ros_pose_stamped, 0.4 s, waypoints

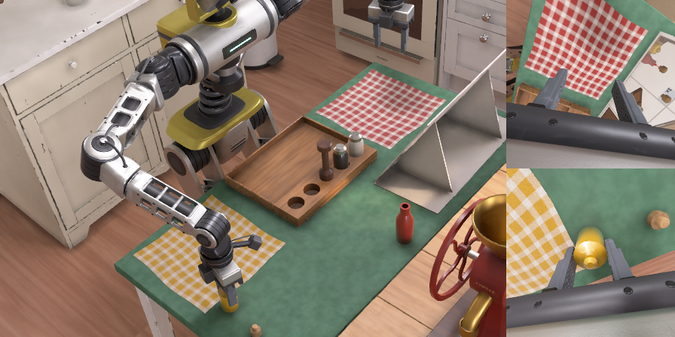R 452 -434 48, 0 0 -100, 97 -26 0, 40. L 300 372 212, -1 1 -100, 97 26 0, 64. Base. Camera 1312 -1004 1320, -58 47 -67, 71 70 -12
right_pose: {position: {x: 0.4517, y: -0.4341, z: 0.0482}, orientation: {x: 0.792, y: 0.610, z: 0.002, w: 0.001}}
right_gripper: {position: 0.0401}
left_pose: {position: {x: 0.3005, y: 0.3719, z: 0.2116}, orientation: {x: -0.608, y: -0.794, z: 0.000, w: 0.004}}
left_gripper: {position: 0.0636}
base: {forward: 0.0000, left: 0.0000, turn_left: 0.000}

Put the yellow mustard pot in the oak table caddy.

right_pose: {position: {x: 0.4448, y: -0.4128, z: 0.0782}, orientation: {x: 0.795, y: 0.607, z: -0.001, w: 0.004}}
right_gripper: {position: 0.0314}
left_pose: {position: {x: 0.3000, y: 0.3720, z: 0.2110}, orientation: {x: -0.613, y: -0.790, z: 0.001, w: 0.002}}
base: {forward: -0.0002, left: 0.0000, turn_left: 0.000}
